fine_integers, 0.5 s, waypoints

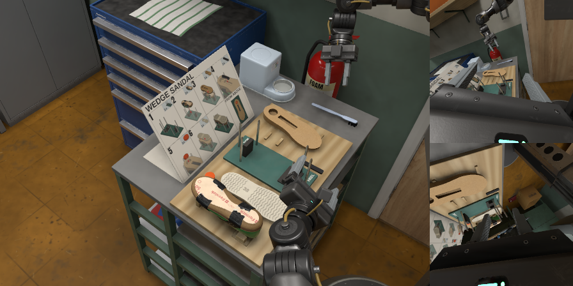R 349 -483 239, -10 73 -68, -93 18 33, 48. L 372 25 352, -17 -97 -17, -80 24 -55, 100. Base. Camera 438 631 1096, 19 -64 -74, -96 -28 0
34894,-48263,23915,-14994,20967,9937,4807,37158,2492,35233,7819,-18235,13968,10000,0,0,0

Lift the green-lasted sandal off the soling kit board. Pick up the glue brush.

36382,-47151,21283,-20447,16677,11674,4807,40048,7502,30148,12223,-13575,15896,10000,2,1,2
